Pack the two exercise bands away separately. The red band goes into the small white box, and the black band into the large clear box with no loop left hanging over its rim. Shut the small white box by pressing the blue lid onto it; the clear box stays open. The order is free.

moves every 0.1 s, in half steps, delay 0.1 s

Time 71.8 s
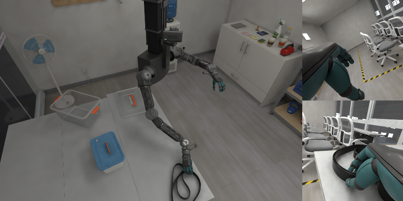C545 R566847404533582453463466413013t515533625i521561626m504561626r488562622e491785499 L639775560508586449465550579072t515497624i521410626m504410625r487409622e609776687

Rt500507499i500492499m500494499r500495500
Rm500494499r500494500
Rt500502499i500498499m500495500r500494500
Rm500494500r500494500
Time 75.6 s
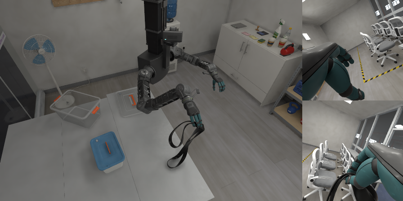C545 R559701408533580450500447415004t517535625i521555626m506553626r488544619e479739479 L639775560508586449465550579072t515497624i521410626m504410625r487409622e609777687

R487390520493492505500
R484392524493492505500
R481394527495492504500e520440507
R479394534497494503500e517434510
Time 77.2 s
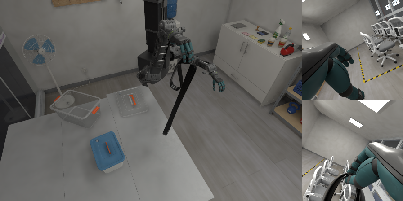C545 R540616439533577445523437426004t517535625i521555626m506553626r488544619e495681500 L639775560508586449465550579072t515497624i521410626m504410625r487409622e609776687

hold
Ri498478489
hold
hold
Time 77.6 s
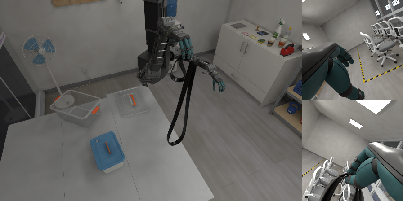C545 R539614440533576444524436427004t517535625i522555626m506553626r488544619e495678503 L639775560508586449465550579072t515497624i521410626m504410625r487409622e609776687

R500498500
L499500498
R500498500 B500499498
B500499493
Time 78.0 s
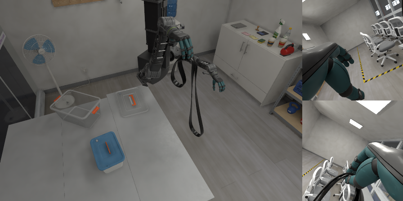C545 R539614440533576444524436427004t518535625i522555626m506553626r488544619e495678503 L638775560508586449465550579072t515497624i521410626m504410625r487409622e609776687

B499499485
B499498478
L500500500 B499497471
B498497464
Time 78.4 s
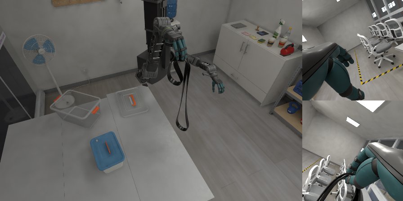C545 R530614438530576443520436425004t518535625i522555626m507553626r488544619e490678503 L635775553505586449469550581072t515497624i521410626m504410625r487409622e611776682

B497496456
B497495450
B497494445
B498494440
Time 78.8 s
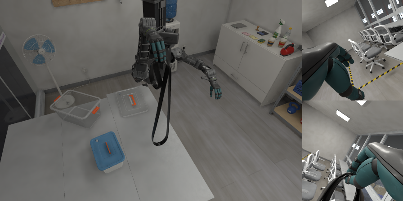C545 R504614435522576439510436424004t517535625i522555626m507553626r488544619e474678504 L623775535498586449480550584072t515497624i521410626m504410625r487409622e617776668

B498493434
B497492429
B497491425
B498490422
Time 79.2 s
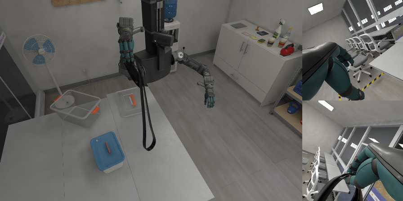C545 R465614437510576436494436423004t516535625i523555626m507554626r488544619e450678510 L602775510488586450497550587072t515497624i521410626m504410625r487409622e622776643

B498489419
Rr501499500 B498489417
B500489416
B501488415
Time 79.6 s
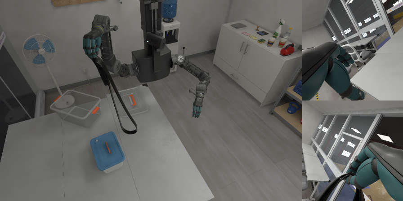C545 R419614448494576436476436427004t515535625i523554626m507554626r488545620e422678522 L569775487477586455518550585072t515497624i521410626m504410625r487409622e621776611

B501488414
Rt505538481 B501488414
B502489415
B503490417
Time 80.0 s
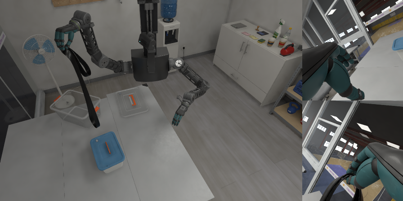C545 R375614469478576439458436435004t514536625i523554626m507555627r489545620e397678541 L530775469466586462539550578072t515497624i521410626m504410625r487409622e611776576

B504490420
B504491423
B504491426
Ri497480490 B504492430
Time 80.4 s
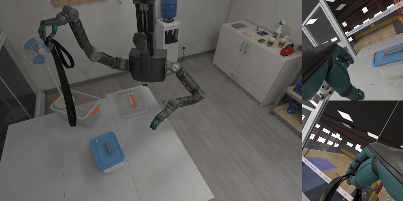C545 R341614498464576446444436447004t513536624i523554625m507555627r488545621e379678563 L492775461458586471556550566072t515497624i521410626m504410625r487409622e596776546

B504493435
B504495440
B504496445
Rt508538481 B503496451
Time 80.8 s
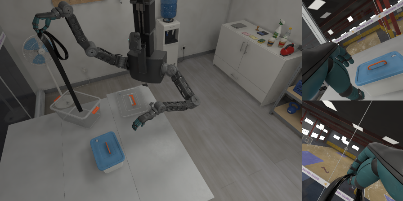C545 R320614525455576454435436458004t511536624i520553625m506556627r488546621e369678583 L461775461453586480567550555072t515497624i521410626m504410625r487409622e578776524

B503496458
B503497465
B503498472
B502499479
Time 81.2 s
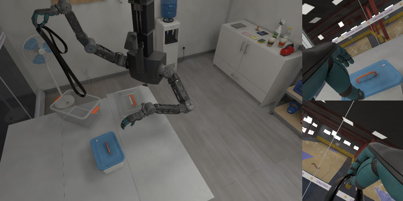C545 R309614544450576459431436466004t511536624i520553625m506556627r488546621e365678597 L442775463451586485573550546072t515497624i521410626m504410625r487409622e564776511

B501499486
hold
hold
hold
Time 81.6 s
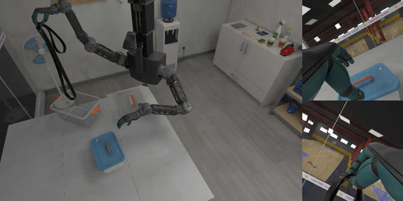C545 R307614550448576461430436469004t511536624i520553625m506556627r488547621e364678601 L436775465451586487575550544072t515497624i521410626m504410625r487409622e559776507

hold
hold
hold
hold
